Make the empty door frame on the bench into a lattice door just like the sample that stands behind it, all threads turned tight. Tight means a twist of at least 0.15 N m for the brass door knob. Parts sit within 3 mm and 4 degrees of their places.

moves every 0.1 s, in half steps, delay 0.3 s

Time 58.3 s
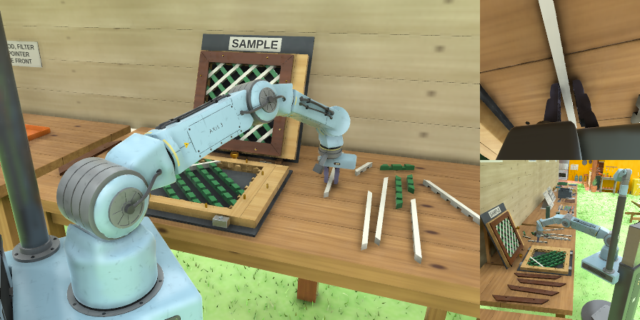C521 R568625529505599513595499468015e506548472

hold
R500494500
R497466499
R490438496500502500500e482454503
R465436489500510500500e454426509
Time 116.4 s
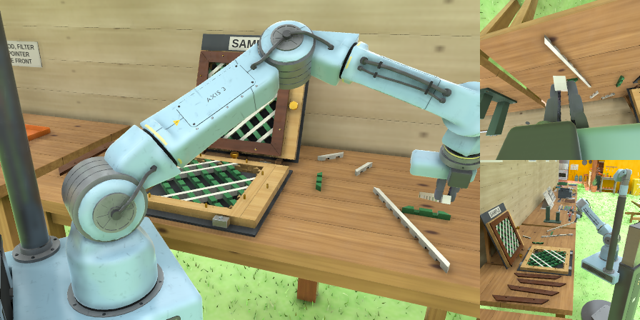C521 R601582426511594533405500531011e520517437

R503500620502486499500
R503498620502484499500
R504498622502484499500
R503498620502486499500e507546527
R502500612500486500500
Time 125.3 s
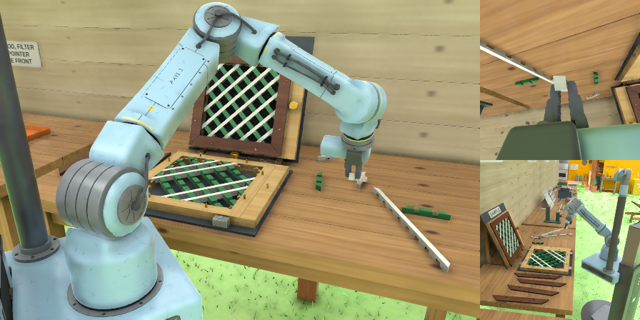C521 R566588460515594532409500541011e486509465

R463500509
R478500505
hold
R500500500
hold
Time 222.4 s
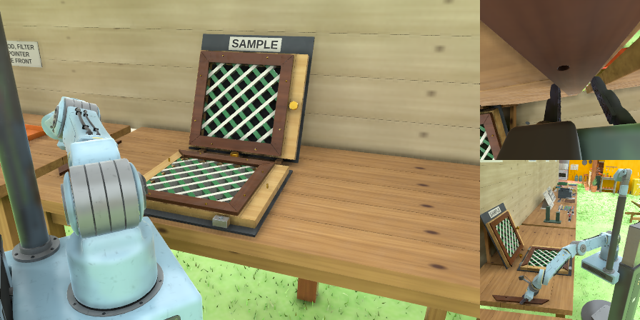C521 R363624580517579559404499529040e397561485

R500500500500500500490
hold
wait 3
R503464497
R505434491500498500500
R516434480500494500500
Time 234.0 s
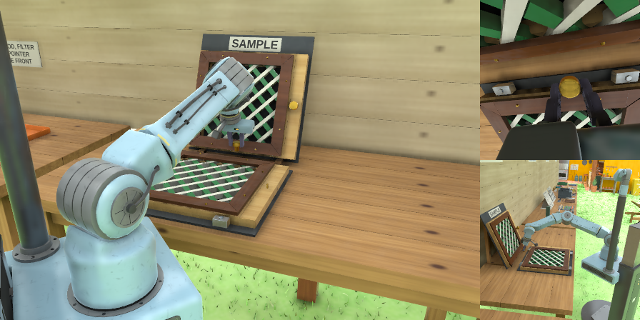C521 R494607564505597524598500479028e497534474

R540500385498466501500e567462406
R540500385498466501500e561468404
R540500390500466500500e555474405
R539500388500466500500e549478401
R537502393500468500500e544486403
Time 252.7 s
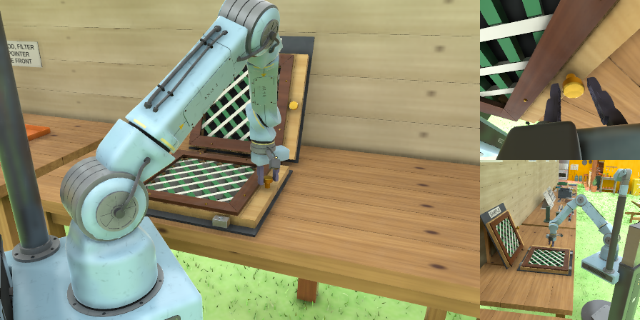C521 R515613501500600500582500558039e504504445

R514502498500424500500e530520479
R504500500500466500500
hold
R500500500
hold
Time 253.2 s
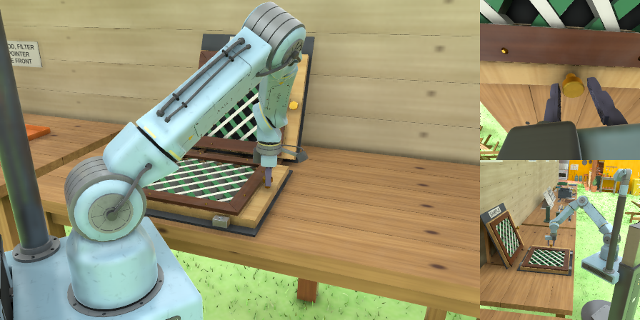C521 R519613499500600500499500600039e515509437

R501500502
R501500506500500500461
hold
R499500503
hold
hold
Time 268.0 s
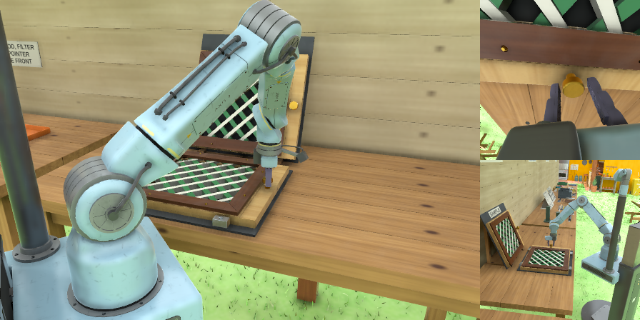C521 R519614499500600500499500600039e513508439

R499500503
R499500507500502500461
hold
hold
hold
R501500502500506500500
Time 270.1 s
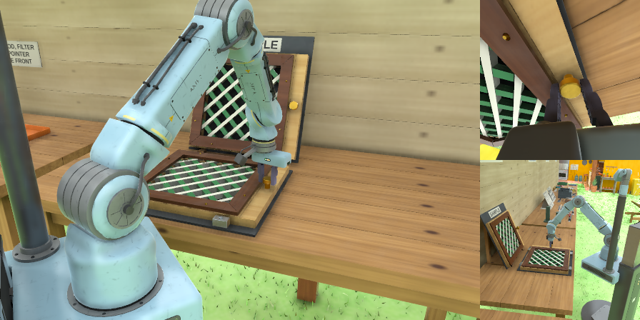C521 R516614506501600500573499431028e489503458

R512502502502614504500
R513502499503614501500
R511502495502614499500
R510502493502616499500
R509502490502614499500
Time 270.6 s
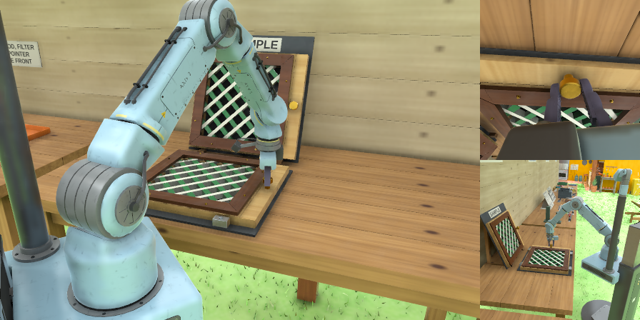C521 R519614507500600499475499403028e480505465

R508502488502616499500
R506502484500616500500
R503502481501618502500
R499502483500618500500
R495502483498618501500
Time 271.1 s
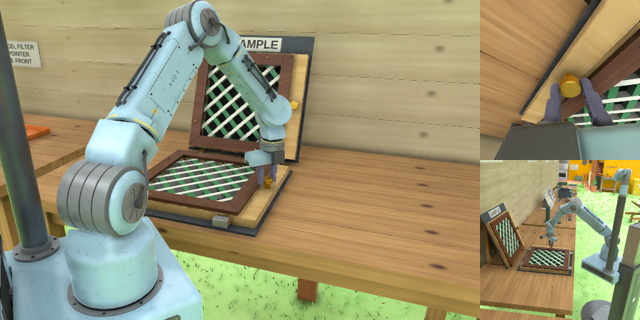C521 R522614506501600500406501465030e473507470

R492502486500614500500
R493502490500580500500
R496502495500532500500
R500502500
hold
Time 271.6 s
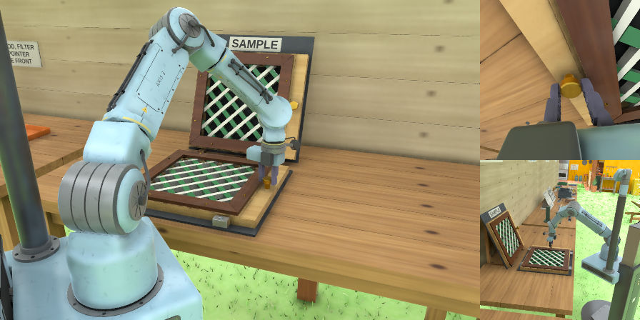C521 R522613502500600500424500565029e463512477

R502502499500502500510
hold
hold
hold
hold
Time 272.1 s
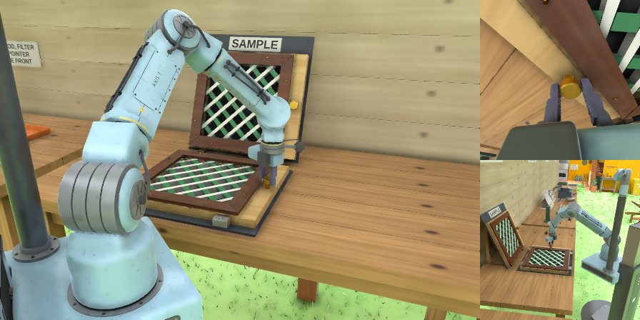C521 R521614501500600500434500575038e461513478

R501498497
R505494496
R505470496
R502442499
R501418497
R507408495
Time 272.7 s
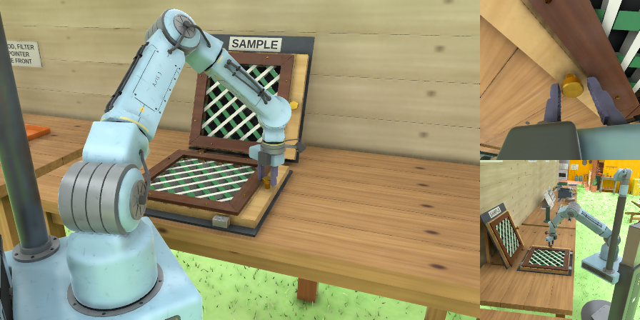C521 R522611501500600500434500575039e461511477

R515408485
R529412472
R547432456
R559456444
R563478438
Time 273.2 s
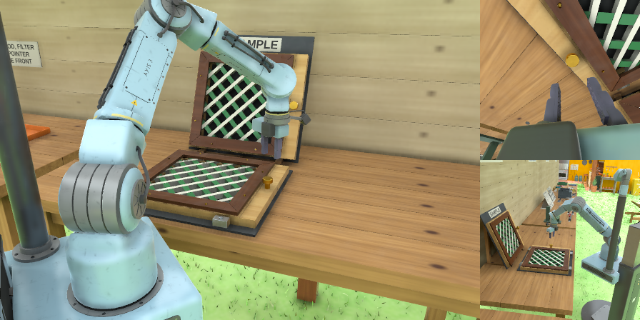C521 R525587497500600500434500575039e459499467

R564492440
R551498452
R537500465
R520500481
R508502492
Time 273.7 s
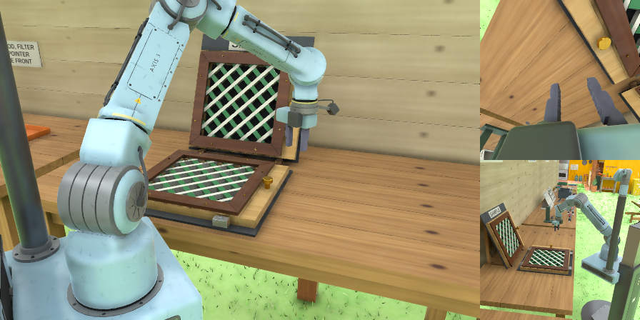C521 R541581482500600500434500575039e470496461

hold
hold
hold
hold
hold
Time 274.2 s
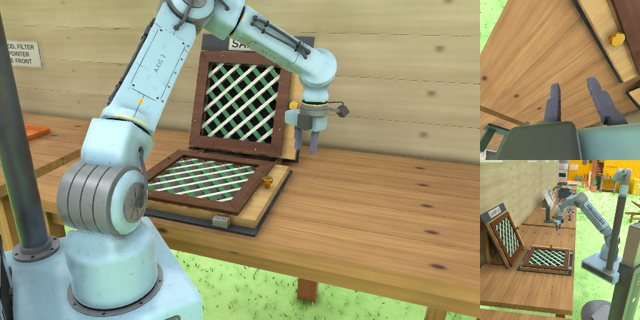C521 R544581479500600500434500575039e472496460

hold
hold
hold
hold
hold
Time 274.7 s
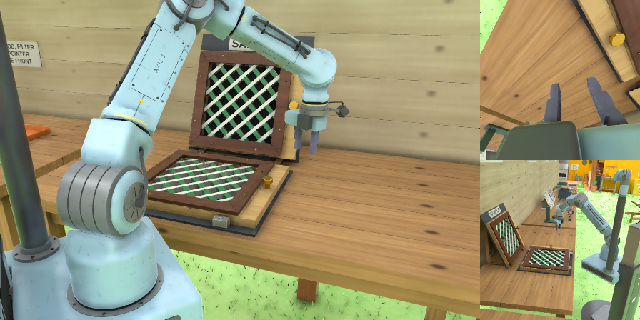C521 R544581480500600500434500575039e472496460

done
